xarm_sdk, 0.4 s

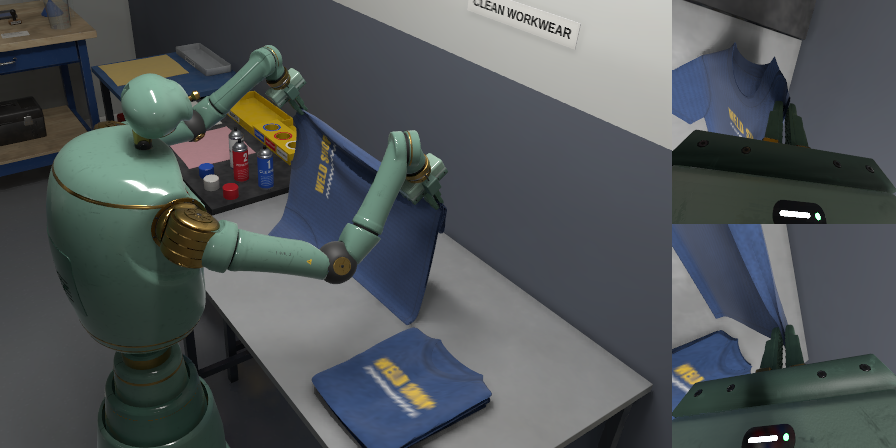R 659 -314 349, 56 0 -83, 83 0 56, 6. L 658 313 352, 56 0 -83, 83 0 56, 6. Base. Camera -332 -1337 1194, 47 69 -55, 83 -55 3
right.set_servo_cartesian([658.8, -314.0, 349.1, 146.0, -0.2, 89.8])
right.set_gripper_position(47)
left.set_servo_cartesian([657.7, 312.9, 351.6, 145.8, -0.2, 90.1])
left.set_gripper_position(43)
base.move(0.0, 0.0, 0.0)

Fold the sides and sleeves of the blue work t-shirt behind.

right.set_servo_cartesian([692.9, -315.1, 413.6, 135.0, 0.1, 89.9])
right.set_gripper_position(52)
left.set_servo_cartesian([691.4, 313.0, 416.6, 135.0, -0.3, 90.0])
left.set_gripper_position(54)
base.move(0.0, -0.1, 0.0)
